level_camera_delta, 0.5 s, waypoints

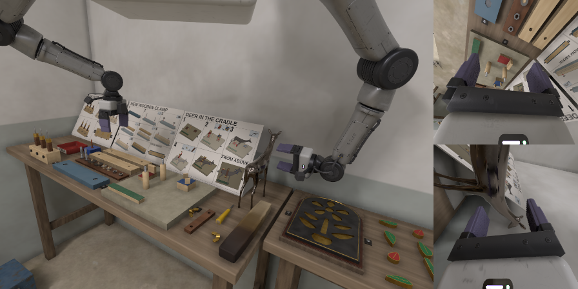R 256 288 783, -83 3 55, -21 -94 -27, 72. L -390 231 876, 0 100 0, 29 0 96, 90. Base. Camera 467, 2 31 95, 100 -6 0

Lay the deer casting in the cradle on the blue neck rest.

R511521515497497506500 L500500500
